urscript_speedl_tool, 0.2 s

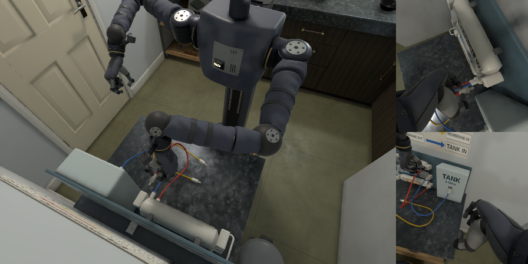R -327 627 642, 31 91 -28, -51 -9 -85, 20, tips 16 22 106, 17 71 108, 6 44 74, -10 40 66, -21 39 59. L -172 660 267, -63 77 -10, -75 -57 33, 3, tips 18 -34 106, 18 -57 108, 7 -46 62, -10 -44 55, -22 -42 50. Base. Camera 855, -3 83 56, 100 4 0

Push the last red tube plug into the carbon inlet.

speedl(in_tool([0.000, 0.000, 0.000, 0.00, 0.00, 0.00]), a=5) # right
rq_move(201) # right
set_thumb([0.000, 0.000, 0.000]) # right
set_index([0.000, 0.000, 0.000]) # right
set_middle([0.000, 0.000, 0.000]) # right
set_ring([0.000, 0.000, 0.000]) # right
set_little([0.000, 0.000, 0.000]) # right
speedl(in_tool([0.043, -0.002, 0.017, 0.02, 0.00, -0.08]), a=5) # left
rq_move(255) # left
set_thumb([0.000, 0.000, 0.000]) # left
set_index([0.000, 0.000, 0.000]) # left
set_middle([0.000, 0.000, 0.000]) # left
set_ring([0.000, 0.000, 0.000]) # left
set_little([0.000, 0.000, 0.000]) # left
set_base([0.000, 0.000, 0.00])
